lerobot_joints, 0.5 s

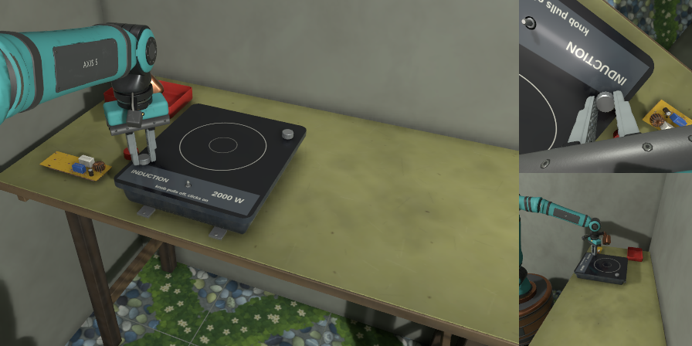R joints -35 6 102 0 73 -35, 589 367 77, 0 0 -100, -94 34 0, 23. Base. Camera 175 -365 639, 57 56 -59, 71 -70 1
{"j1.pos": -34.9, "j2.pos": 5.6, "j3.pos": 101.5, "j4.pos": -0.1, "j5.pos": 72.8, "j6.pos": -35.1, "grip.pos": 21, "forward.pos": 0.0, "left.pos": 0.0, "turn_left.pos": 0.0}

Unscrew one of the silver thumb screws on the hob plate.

{"j1.pos": -34.9, "j2.pos": 5.6, "j3.pos": 101.5, "j4.pos": -0.3, "j5.pos": 72.7, "j6.pos": -102.7, "grip.pos": 0, "forward.pos": 0.2, "left.pos": 0.0, "turn_left.pos": 0.0}
